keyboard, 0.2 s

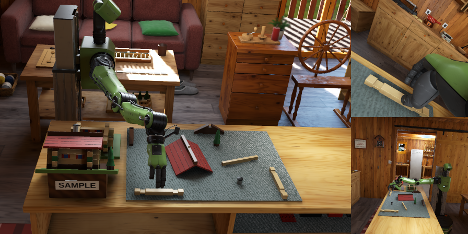R 20 973 1256, 3 99 -14, 8 -14 -99, 26, tips 15 27 124, 23 67 125, 7 68 125, -10 40 66. Base. Camera 1036, 4 49 87, 100 -8 0

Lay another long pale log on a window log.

> d1 f16 i1 j1 x1
